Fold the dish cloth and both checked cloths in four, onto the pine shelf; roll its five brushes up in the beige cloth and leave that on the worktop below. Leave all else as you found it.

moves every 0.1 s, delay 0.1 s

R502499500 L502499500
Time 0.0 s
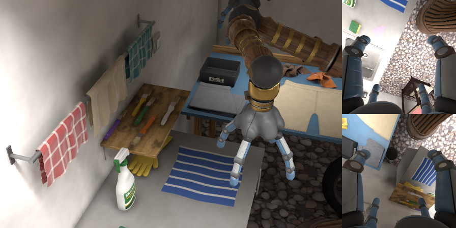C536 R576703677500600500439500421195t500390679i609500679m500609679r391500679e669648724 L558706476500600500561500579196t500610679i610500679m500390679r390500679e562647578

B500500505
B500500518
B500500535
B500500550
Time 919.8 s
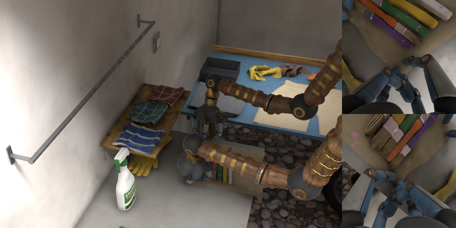C536 R535822634483592465402488517013t500472676i474500609m500505675r517500640e632749599 L521822575502594535595508471021t500528677i473500610m500488678r515500640e607750494

Lt500501502
hold
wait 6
Rt500515494m500506501
Rt500518491
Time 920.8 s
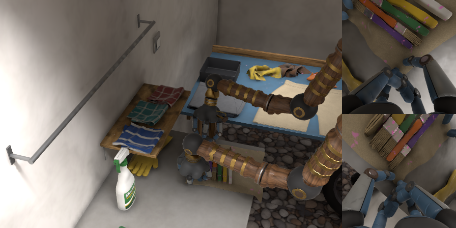C536 R535822634483592465402488517013t500472676i474500609m500505675r517500640e632749599 L521822575503594535595508471020t500528677i473500610m500489677r515500640e607750494

Rt500516492m500506501
Rt500497499m500506501
Rt500490502m499506501
Rm499506500
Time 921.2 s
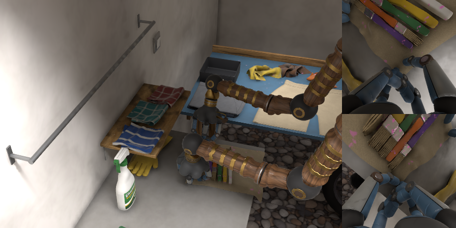C536 R535823634482592465402487517006t500485669i474500609m500511676r517500640e632749598 L521822575503594535595508471020t500528677i473500610m500489677r515500640e607750494

Rt500495500m499506500
Rt500499499m500507501
Rm500509503
Rt500501498m500508503
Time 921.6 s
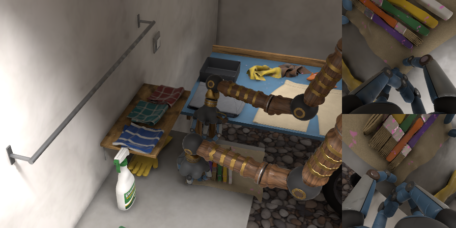C536 R535823634482592465402487517020t500478670i474500609m500518676r517500640e633749598 L521822575503594535595508471019t500528677i473500610m500489677r515500640e607750494

Rt500501498m500507503
Rt500501498m501509504
Rt500502498m501510505 Lt500500502m500494501
Rt500502497m500510504 Lt500498499
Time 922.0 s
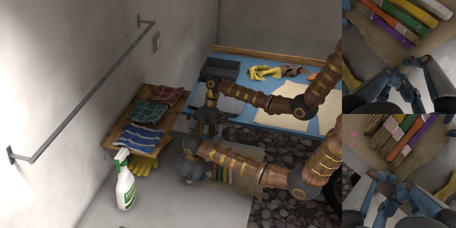C536 R535823634482592465402487517025t500480668i474500609m500524678r517500640e633749598 L521822575503594535595508471019t500527677i473500610m500489677r515500640e607750494

Lt500498498m500494501
Rt500501499m497505502 Lt500502498m500494500
Rm495501501 Lt500505499m500494500
Rm494498499 Lt500506500m500494500
